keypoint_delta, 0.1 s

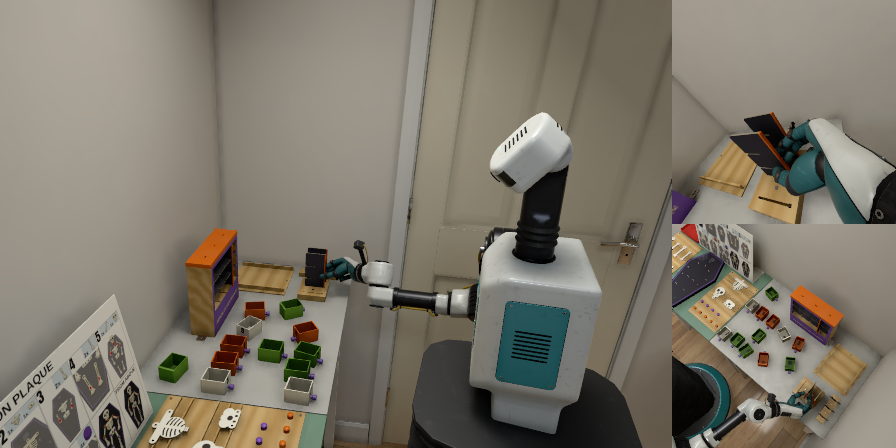R 2 761 1388, -88 47 10, 12 0 99, 12, tips 15 33 124, 24 61 125, 6 60 125, -10 40 66, -22 40 59. Base. Camera 831, 2 39 92, 100 -5 0

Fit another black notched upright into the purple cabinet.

R496502501500500500500500500t500500500r499500500l500500500 B500500500
